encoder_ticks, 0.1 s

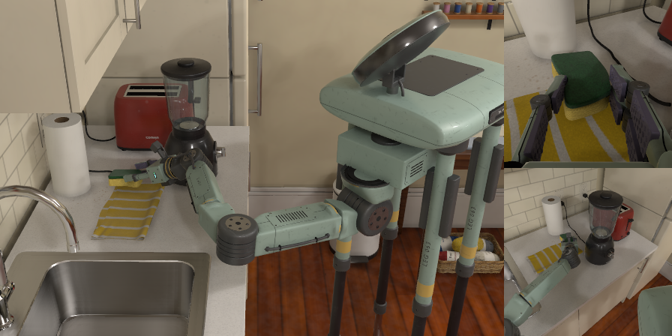R joints 12 93 87 109 144 51 -67, 473 -652 64, 24 -89 -39, -97 -26 0, 49. Torso joints 618. Camera 1412 792 1017, -62 -62 -48, -71 70 0
2182,3107,3040,3290,3692,2629,1281,49,618

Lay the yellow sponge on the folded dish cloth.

2203,3082,3066,3251,3729,2563,1288,49,617
